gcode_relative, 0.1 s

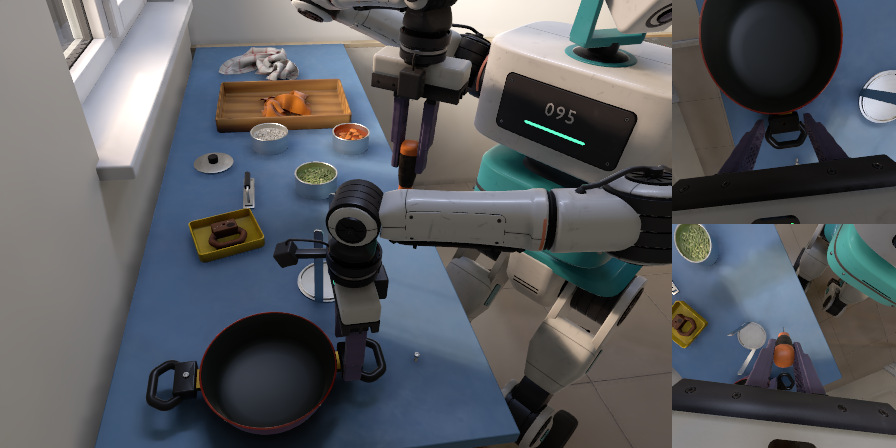R 325 -138 265, 0 0 -100, -34 94 0, 28. L 543 -38 69, 0 -1 -100, -54 -84 0, 66. Base. Camera 856 266 660, -53 -57 -63, -74 67 2

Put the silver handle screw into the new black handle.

T1 G91 G1 X0.0 Y0.0 Z0.0 A0.0 B0.0 C0.0 S18.4
T2 G91 G1 X-10.5 Y5.4 Z9.3
